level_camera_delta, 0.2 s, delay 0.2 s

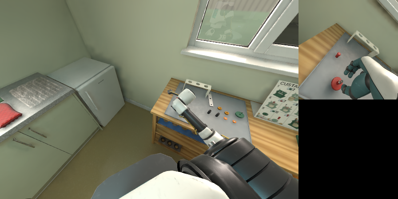R 242 590 473, 0 100 0, 49 0 87, 25, tips 15 27 124, 24 66 125, 6 66 125, -10 40 66, -22 39 59. Base. Head -25 48. Camera 1542, 0 74 67, 100 0 0

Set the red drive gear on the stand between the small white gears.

R499538501500499499501t500500500i500501500m500500500r500500500l500500499 B500500500
